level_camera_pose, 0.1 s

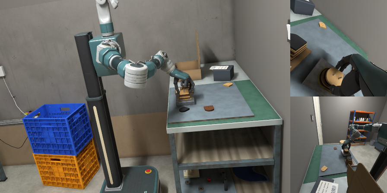R 138 530 1443, 1 100 -1, 100 -2 -10, 46, tips 16 16 125, 24 77 126, 6 77 125, -10 42 58, -22 42 52. Camera 1458, -5 35 94, 99 15 0
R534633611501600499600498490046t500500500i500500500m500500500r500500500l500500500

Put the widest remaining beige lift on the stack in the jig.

R535634611501600499600498490031t500507499i500496500m500497499l500499500
